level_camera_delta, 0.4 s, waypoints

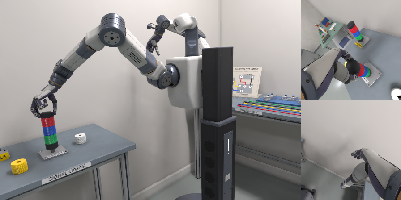R 15 1 1498, 0 100 0, -63 0 77, 96, tips 15 -12 123, 21 106 124, 4 106 125, -13 107 122, -28 104 102. L -498 238 953, 1 100 0, 92 -1 38, 48, tips 16 -14 124, 24 -77 126, 6 -77 125, -10 -41 57, -22 -41 52. Base. Camera 1261, -1 21 98, 100 6 0

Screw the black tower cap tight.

R501500500500500500500 L500499499500577501486t499482498i499510499m500509498r499499499l500499499 B500500500
